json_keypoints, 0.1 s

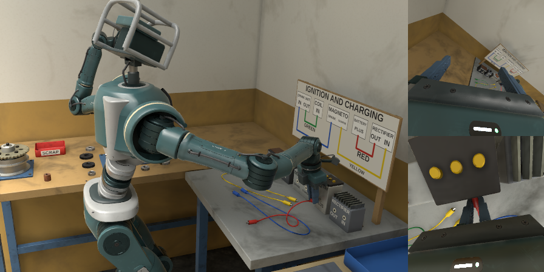R 601 -257 52, 21 1 -98, 0 -100 -1, 13. L 172 416 463, 96 -5 -29, 8 -91 41, 110. Base. Camera -214 -1315 732, 33 88 -34, 94 -34 3
{"right": {"points": [575.1, -258.1, 169.4, 600.9, -240.9, 52.4, 600.8, -273.5, 52.1]}, "left": {"points": [57.8, 422.0, 497.8, 177.4, 356.6, 489.8, 167.6, 474.6, 436.1]}, "base": [0.0, 0.0, 0.000]}

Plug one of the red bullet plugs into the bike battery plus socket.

{"right": {"points": [587.4, -258.6, 169.5, 612.6, -247.9, 52.3, 612.5, -268.0, 52.2]}, "left": {"points": [57.8, 421.9, 497.8, 177.3, 356.6, 489.8, 167.5, 474.5, 436.1]}, "base": [0.0, -0.1, 0.000]}
